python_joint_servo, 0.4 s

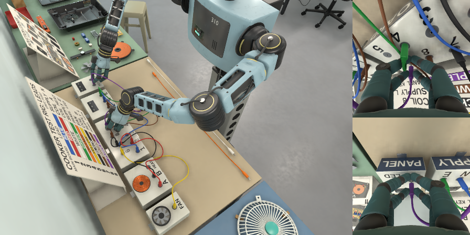R joints 91 73 -125 110 49 -38 -30, 489 -340 78, 47 3 -88, -1 100 3, 0, tips 18 -7 130, 19 5 131, -19 12 131, -19 -10 131. L joints 74 15 -104 81 -127 48 140, 545 -44 76, 42 -28 -86, 55 84 -1, 0, tips 18 6 131, 19 -7 130, -19 -11 132, -19 11 132. Torso joints 787. Base. Camera 663 572 912, -36 -48 -80, -83 55 4
right.servo_j([1.580, 1.272, -2.176, 1.925, 0.854, -0.670, -0.528])
right.gripper.move(0.000)
right.move_thumb(0.018, -0.007, 0.130)
right.move_index(0.019, 0.005, 0.131)
right.move_middle(-0.019, 0.012, 0.131)
right.move_ring(-0.019, -0.010, 0.131)
left.servo_j([1.296, 0.256, -1.811, 1.413, -2.213, 0.833, 2.443])
left.gripper.move(0.000)
left.move_thumb(0.018, 0.006, 0.131)
left.move_index(0.019, -0.007, 0.130)
left.move_middle(-0.019, -0.011, 0.132)
left.move_ring(-0.019, 0.011, 0.132)
torso.move(0.787)
base.move(0.000, 0.000, 0.000)

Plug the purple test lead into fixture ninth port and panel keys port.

right.servo_j([1.557, 1.255, -2.144, 1.898, 0.923, -0.687, -0.582])
right.move_thumb(0.018, -0.002, 0.128)
right.move_index(0.019, -0.003, 0.127)
right.move_middle(-0.019, 0.002, 0.127)
right.move_ring(-0.019, 0.000, 0.127)
left.servo_j([1.305, 0.212, -1.800, 1.333, -2.074, 0.883, 2.333])
left.move_thumb(0.018, 0.001, 0.129)
left.move_index(0.019, 0.001, 0.127)
left.move_middle(-0.019, 0.000, 0.127)
left.move_ring(-0.019, 0.001, 0.127)
torso.move(0.785)
